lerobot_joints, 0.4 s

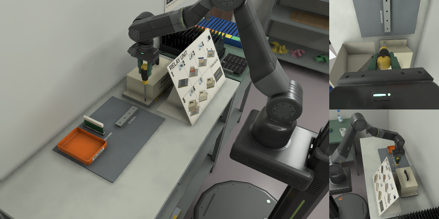R joints -9 45 72 0 64 -83, 632 25 199, -1 0 -100, 100 3 -1, 31. Torso joints 527. Base. Camera 74 901 934, 34 -66 -68, -87 -50 5
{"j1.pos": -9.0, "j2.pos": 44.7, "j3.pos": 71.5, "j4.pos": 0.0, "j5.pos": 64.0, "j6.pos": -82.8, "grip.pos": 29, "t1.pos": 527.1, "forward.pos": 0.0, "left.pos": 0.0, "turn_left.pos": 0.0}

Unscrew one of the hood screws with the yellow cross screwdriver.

{"j1.pos": -9.0, "j2.pos": 45.0, "j3.pos": 71.0, "j4.pos": -0.1, "j5.pos": 64.3, "j6.pos": -34.0, "grip.pos": 20, "t1.pos": 527.1, "forward.pos": 0.0, "left.pos": 0.0, "turn_left.pos": 0.0}
